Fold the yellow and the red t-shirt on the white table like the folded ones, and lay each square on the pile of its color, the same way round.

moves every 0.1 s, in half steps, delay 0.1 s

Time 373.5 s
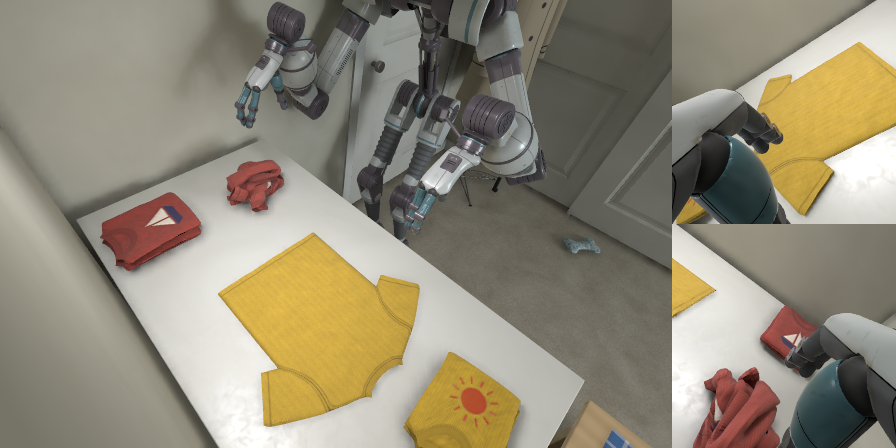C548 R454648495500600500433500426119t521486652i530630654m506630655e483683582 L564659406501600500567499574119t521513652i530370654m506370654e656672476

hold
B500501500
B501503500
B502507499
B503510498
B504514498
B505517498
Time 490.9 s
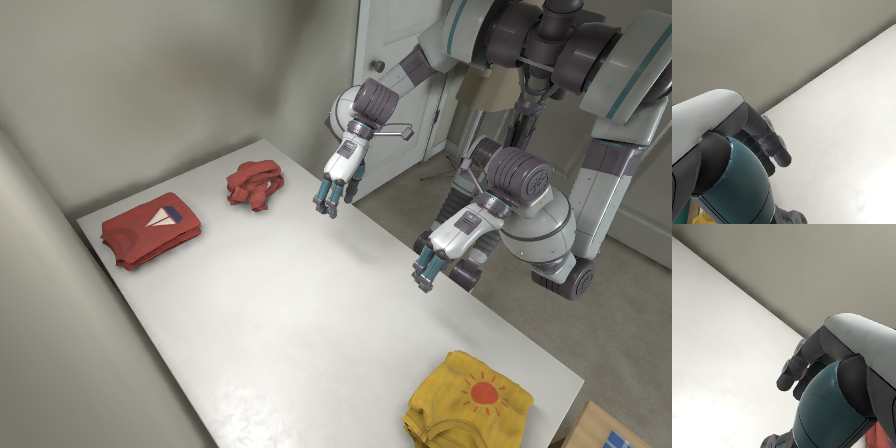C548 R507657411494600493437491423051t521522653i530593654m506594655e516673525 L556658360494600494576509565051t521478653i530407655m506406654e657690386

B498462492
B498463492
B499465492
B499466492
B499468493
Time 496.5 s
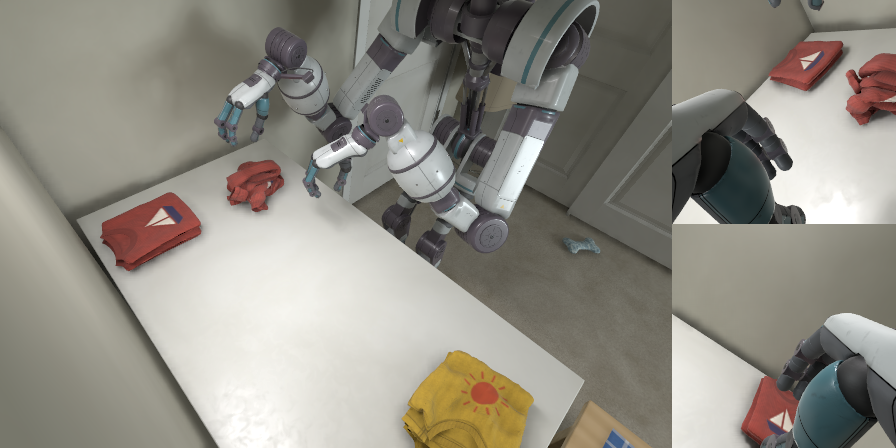C548 R443642454478595478434469432051t521522653i530593654m506594655e505686547 L500670436496600498596504528040t521472653i530412655m506412654e612689421

R446480509491504509500 L462526559503520499500e476492495
R446480511491504509500 L459526560501520498500e473482478
R446482511491504509500 L458528558501518498500e472482484
R446484511491504509500 L458528558501518498500e470478479
R447484512490504511500 L461528557501518498500e468478480
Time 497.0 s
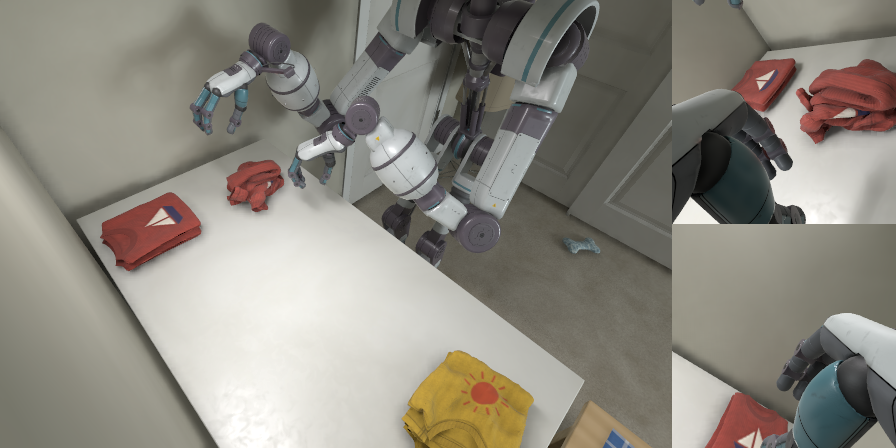C548 R428636456471591472435459436051t521522653i530593654m506594655e501684549 L489677452498600499599502510040t521472653i530412655m506412654e604686419

R454488511491502509500 L466524546503516499500e473488496
R462492508493502505500 L471522537503514499500
R474490507496502505500 L480512523503508499500
R485494504498502504500 L488508514502506501500
L495504506
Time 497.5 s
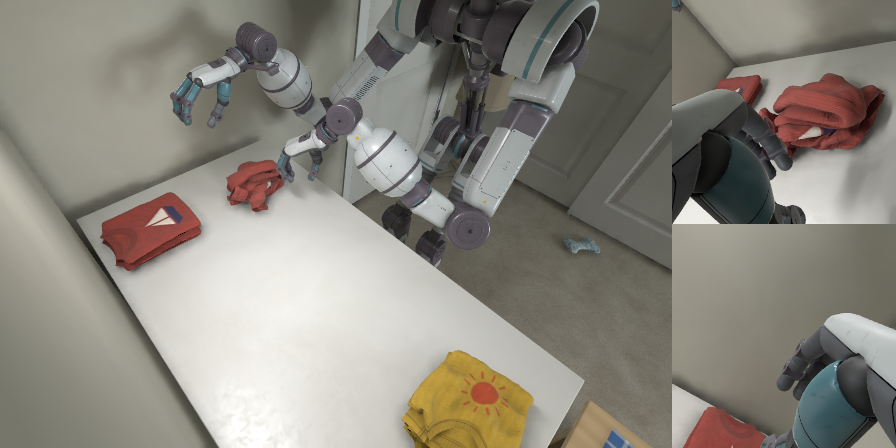C548 R416633458465587466436451441051t521522653i530593654m506594655e499683551 L481683464500600500600500497040t521472653i530412655m506412654e597683419

R500500500499500502500 L500502500500500500500
hold
L500500500
Lt500502500i500498500m500498500
L496500498500498500500t500506500i500495500m500495500
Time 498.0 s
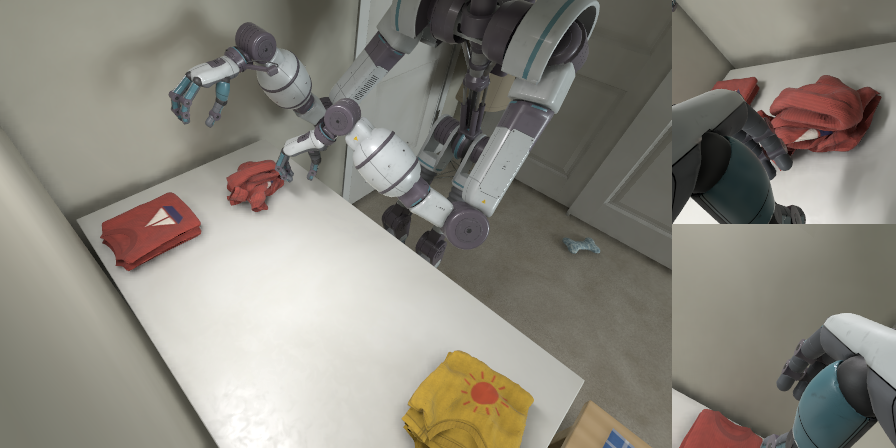C548 R416633458463587466436450441051t521522653i530593654m506594655e500683551 L480684465500600500600500496040t521472653i530412655m506412654e596683419

L493500496500496500500t500509500i500492500m500492500
L487500496500492500500t500511500i500490500m500490500
L478502494500486500500i500492500m500492500
L470504492500482500500
L464504491500478500500
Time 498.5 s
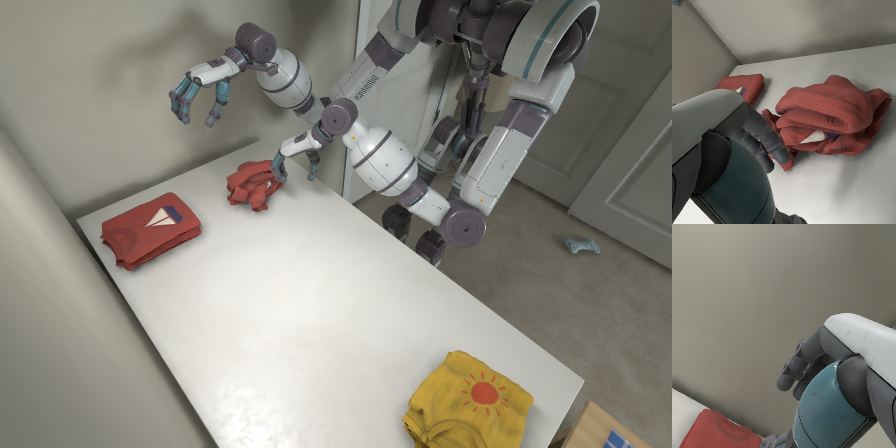C548 R416633458463587466436450441051t521522653i530593654m506594654e500683551 L477684463500600500600500503063t521484653i530401655m506400654e594683421

L463506489500476500500
L462508490500476500500
L465510489499474502500
L465510489499474502500
L467512490500474500500
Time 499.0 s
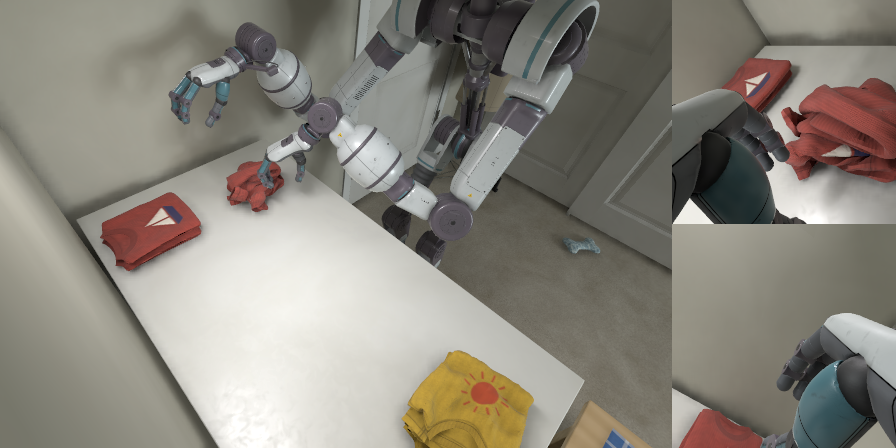C548 R416633458463587466436450441051t521522653i530593654m506594655e500683551 L468686461500600500597500524066t521485653i530399655m506399654e587683428

L468512493500474500500
L468514493497476501500
L470514494497476501500e475492519
L470512494500474500500e472484502
L467514495500474500500e468476489
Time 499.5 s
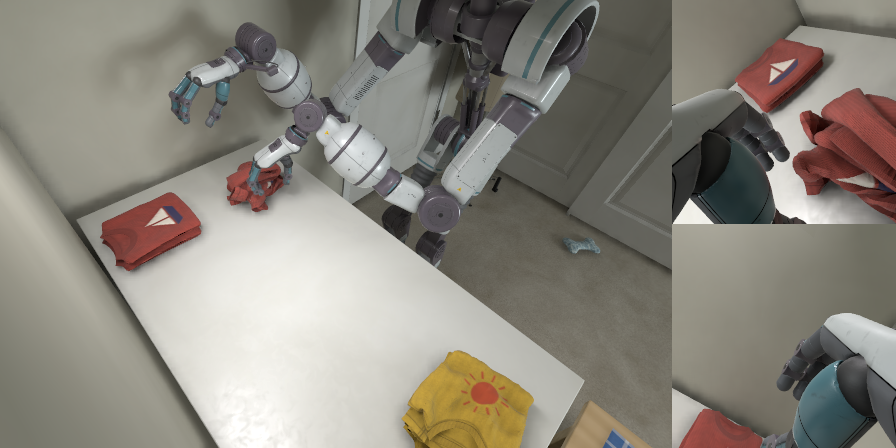C548 R416633458463587466436450441051t521522653i530593654m506594655e500683551 L459690458500600500589500547066t521485653i530399655m506399654e580682435

L468518493499476502500e468474484
L470520497499476502500e469474485
L477524497500476500500e473476487
L483528498500476500500e477478489
L491538500500484500500e489482481
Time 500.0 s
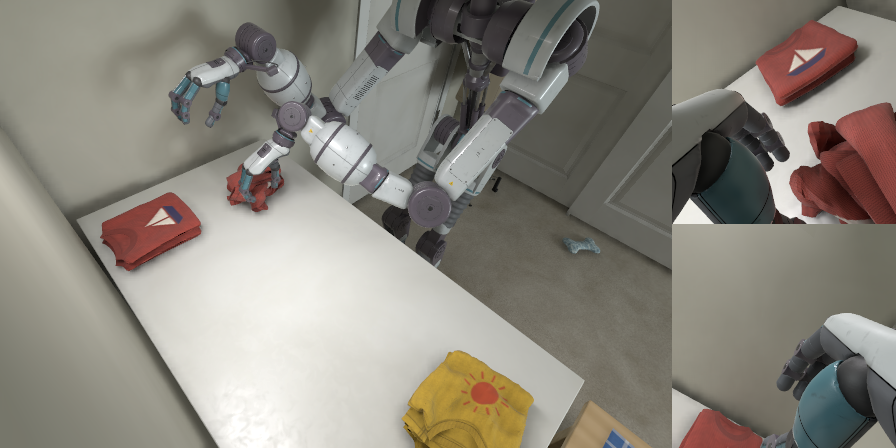C548 R416633458463587466436450441051t521522653i530593654m506594655e500683551 L451695457500600500575500566066t521485653i530399655m506399654e572676431

L496546500e499486475
L501552498e508498484
L501548498e513508497
L500536500e510510503
L499520502
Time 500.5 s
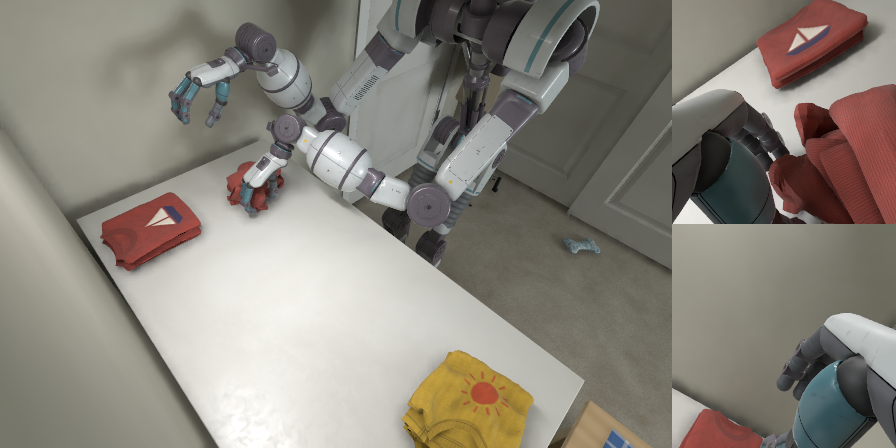C548 R416633458463587466436450441051t521522653i530593654m506594655e500683551 L450706456500600500570500571066t521485653i530399655m506399654e571674428

L500510500
hold
hold
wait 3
L502500501
hold
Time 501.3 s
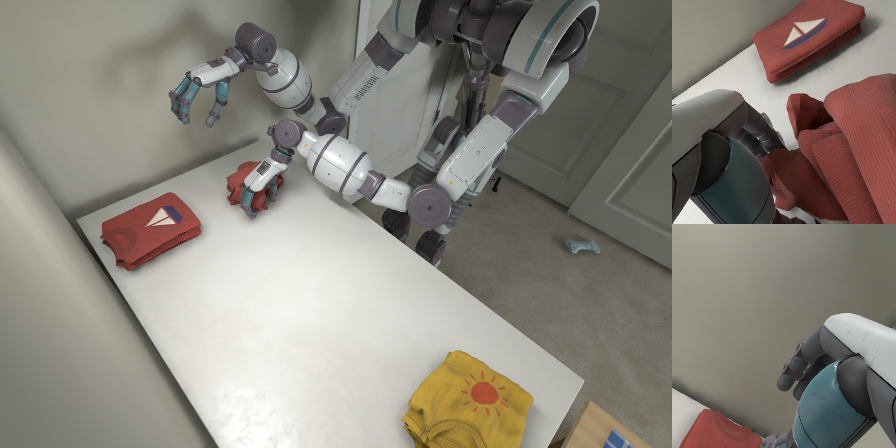C548 R416633458463587466436450441051t521522653i530593654m506594654e500683551 L450710457500600500570500571066t521485653i530399655m506399654e572675428

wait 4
Lt500497500i500502500m500502500
Lt500493500i500505500m500505500
Lt500494500m500505500
Lt500495500i500505500m500505500
Lt500497500i500505500m500505500
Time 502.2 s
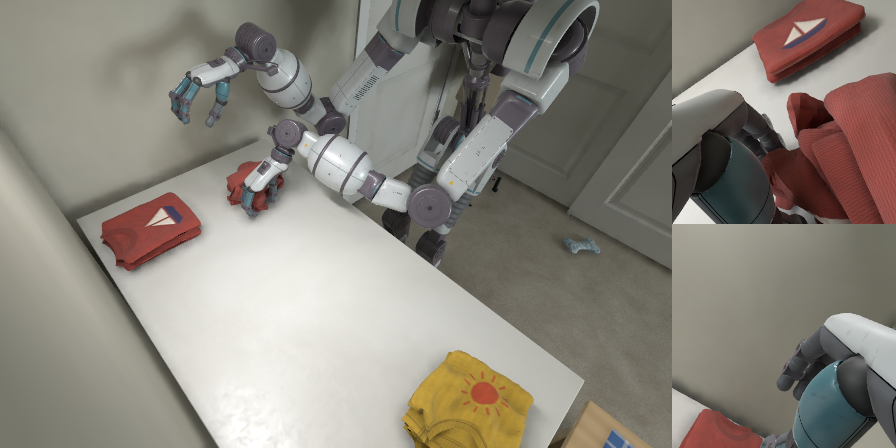C548 R416633458463587466436450441051t521522653i530593654m506594655e500683551 L450710457500600500570500571056t521480653i530403655m506403654e572675428

Lt500497500i500505500m500505500
Lt500497500i500505500m500505500
Lt500496500i500505500m500505500
Lt500496500i500505500m500505500
Lt500496500i500505500m500505500
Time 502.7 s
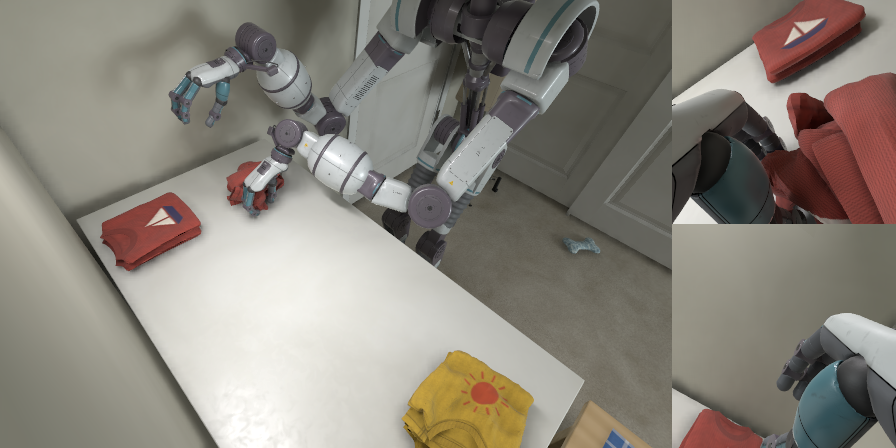C548 R416633458463587466436450441051t521522653i530593654m506594655e500683551 L450710457500600500570500571044t522475653i530410655m506411654e572675428

Lt500496500i500505500m500505500
Lt500496500i500505500m500505500
Lt500496500i500506500m500505500
Lt500496500i500506500m500505500
Lt500495500i500506500m500505500
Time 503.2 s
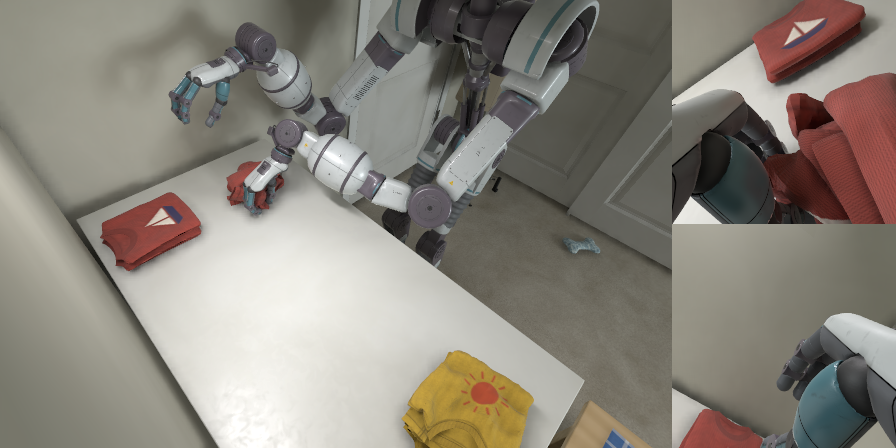C548 R416633458463587466436450441051t521522653i530593654m506594655e500683551 L450710457500600500570500571030t522469653i530418655m506419654e572675428

Lt499495500i500506500m500505500
Lt499495500i500506500m500505500
Lt500495500i500506500m500505500
Lt500495500i500506500m500505500
Lt500495500i500507500m500505500
